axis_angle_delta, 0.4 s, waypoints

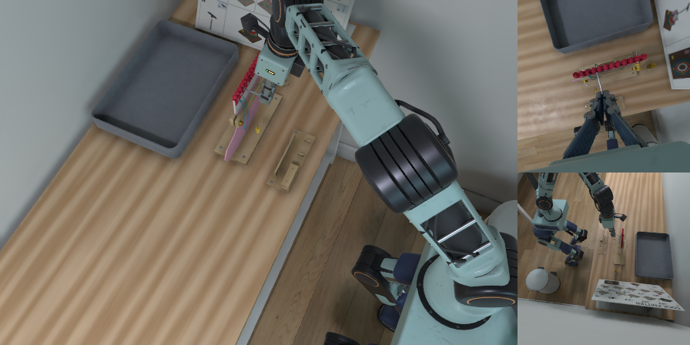R 530 -199 980, 20 0 -98, 2 -100 0, 1. Base. Camera 262 346 1825, 22 -39 -89, -90 -44 -3

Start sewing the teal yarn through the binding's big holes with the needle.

position: -6.8 -0.2 -0.1; rotation: -0.19 0.97 0.17 0.2; gripper: 0.0
base: 0.0 0.0 0.0
